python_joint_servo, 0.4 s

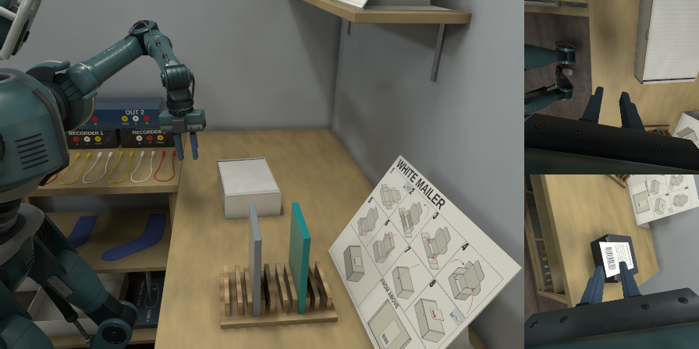R joints 91 79 -118 49 -9 65 -172, 492 -587 122, 65 54 -54, 59 10 80, 26. L joints 128 54 -122 125 104 -76 -26, 382 213 193, 9 -1 -100, 100 1 9, 28. Torso joints 385. Base. Camera 655 -840 664, -6 90 -44, 100 8 2
right.servo_j([1.588, 1.372, -2.063, 0.860, -0.156, 1.134, -2.994])
right.gripper.move(0.026)
left.servo_j([2.238, 0.940, -2.125, 2.176, 1.812, -1.319, -0.452])
left.gripper.move(0.028)
torso.move(0.385)
base.move(0.000, 0.000, 0.000)

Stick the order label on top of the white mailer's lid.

right.servo_j([1.020, 1.335, -1.356, 0.806, -0.304, 1.147, -3.013])
left.servo_j([2.237, 0.940, -2.127, 2.177, 1.810, -1.317, -0.452])
torso.move(0.386)
